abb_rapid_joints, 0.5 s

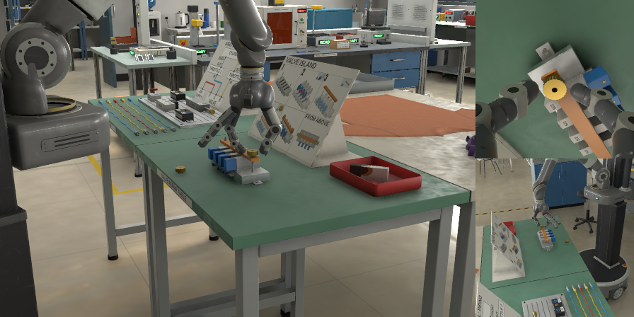R joints 24 41 28 104 -40 48 -120, 599 -26 895, 0 0 -100, -59 81 0, 35, tips 0 -30 176, 30 125 157, 0 28 178, -30 124 157. Torso joints 788. Camera -409 -1048 1289, 65 70 -29, 73 -69 -1
MoveAbsJ [24.4,40.9,27.8,104.5,-40.4,48.3,-120.2], vmax, fine, tool0;
g_MoveTo 35.1;
Set_thumb [0.0,-30.3,176.0];
Set_index [30.3,124.6,156.9];
Set_middle [0.0,28.2,178.2];
Set_ring [-30.3,124.3,156.9];
Set_torso [788.0];

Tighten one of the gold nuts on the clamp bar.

MoveAbsJ [29.6,43.2,34.8,104.5,-48.3,50.7,-154.0], vmax, fine, tool0;
g_MoveTo 8.7;
Set_thumb [0.0,-21.7,175.6];
Set_index [30.3,125.0,156.8];
Set_middle [0.0,19.4,177.8];
Set_ring [-30.3,124.5,156.7];
